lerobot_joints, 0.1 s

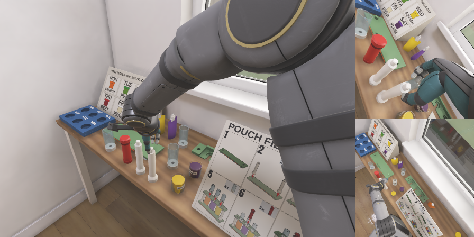R joints -37 32 18 103 -68 38 99, 415 348 159, 0 0 -100, 100 8 0, 38, tips 13 14 104, 18 64 105, 3 64 105. Torso joints 548. Base. Camera 2 147 532, 83 23 -51, 29 -96 4
{"j1.pos": -37.3, "j2.pos": 31.8, "j3.pos": 18.1, "j4.pos": 103.2, "j5.pos": -67.7, "j6.pos": 38.1, "j7.pos": 98.8, "grip.pos": 47, "thumb_x.pos": 12.9, "thumb_y.pos": 14.1, "thumb_z.pos": 104.1, "index_x.pos": 17.7, "index_y.pos": 64.1, "index_z.pos": 105.2, "middle_x.pos": 3.5, "middle_y.pos": 64.4, "middle_z.pos": 104.8, "t1.pos": 548.4, "forward.pos": 0.0, "left.pos": 0.0, "turn_left.pos": 0.0}

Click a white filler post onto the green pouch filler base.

{"j1.pos": -40.1, "j2.pos": 36.8, "j3.pos": 14.7, "j4.pos": 103.3, "j5.pos": -74.3, "j6.pos": 35.2, "j7.pos": 106.8, "grip.pos": 47, "thumb_x.pos": 13.1, "thumb_y.pos": 14.1, "thumb_z.pos": 104.1, "index_x.pos": 17.7, "index_y.pos": 64.2, "index_z.pos": 105.3, "middle_x.pos": 3.5, "middle_y.pos": 64.0, "middle_z.pos": 104.5, "t1.pos": 548.4, "forward.pos": 0.0, "left.pos": 0.0, "turn_left.pos": 0.0}
